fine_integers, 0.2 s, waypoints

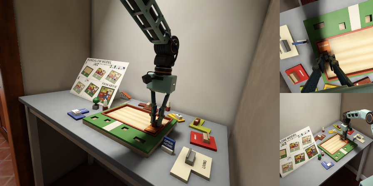R 636 -66 61, 0 -1 -100, -26 97 -1, 15. Base. Camera 255 -361 283, 66 71 -24, 74 -66 10
63632,-6558,6146,4144,-31121,98,1498,0,0,0

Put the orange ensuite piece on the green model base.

63653,-6625,5754,4044,-31073,168,0,1,0,0
